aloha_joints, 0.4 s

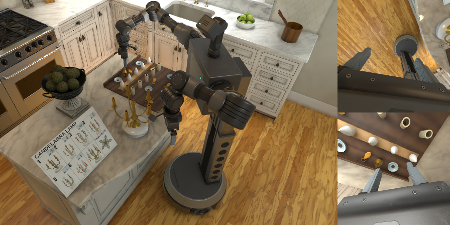R joints 114 61 -131 90 -70 12 125, 484 -538 197, -1 0 -100, 15 99 0, 64. L joints 159 50 -130 131 -78 41 160, 360 360 442, 0 0 -100, 0 -100 0, 110. Torso joints 919. Base. Camera 555 1068 1341, -17 -67 -73, -98 21 4
[2.773, 0.880, -2.277, 2.286, -1.367, 0.713, 2.785, 1.00, 1.993, 1.070, -2.295, 1.570, -1.226, 0.203, 2.178, 0.58, 0.919, 0.000, 0.000, 0.000]

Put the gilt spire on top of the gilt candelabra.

[2.774, 0.881, -2.278, 2.285, -1.369, 0.714, 2.782, 1.00, 1.778, 1.108, -2.189, 1.273, -1.182, 0.213, 1.922, 0.54, 0.918, 0.000, 0.000, 0.000]
